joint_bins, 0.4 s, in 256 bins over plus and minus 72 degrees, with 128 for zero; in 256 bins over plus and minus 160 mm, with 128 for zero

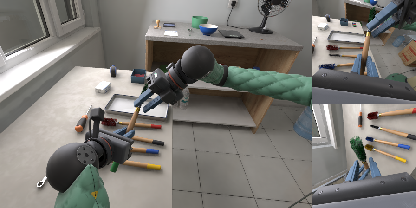R joints 71 40 -55 120 49 -90 128, 796 -108 252, 69 17 -70, -61 -39 -69, 30. L joints 70 33 -62 91 -57 63 -54, 821 -35 199, -17 -89 -42, -98 18 0, 16. Torso joints 493. Camera 680 308 577, 14 -79 -59, -98 -20 4

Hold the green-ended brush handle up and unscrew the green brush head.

128 128 128 128 128 128 128 0 128 128 128 128 128 128 128 0 128
